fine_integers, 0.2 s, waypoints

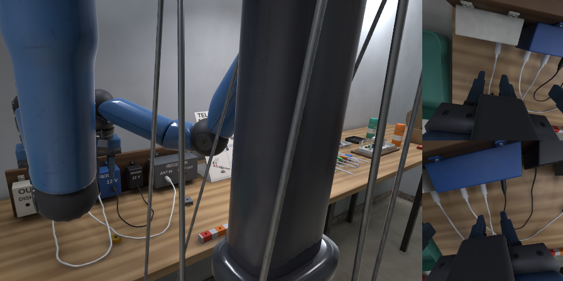R 467 89 985, 8 1 -100, -5 -100 -2, 31. L 478 242 987, 12 0 -99, -5 -100 -1, 31. Base. Camera -312 261 1333, 77 -56 -30, -58 -81 4
46735,8910,98542,-31244,717,-1244,3148,47761,24187,98702,-31327,783,-1836,3148,0,0,0

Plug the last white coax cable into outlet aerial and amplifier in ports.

44482,7545,100808,-31080,728,-761,3148,45719,24681,100857,-31275,796,-1876,3148,-12,-5,-1
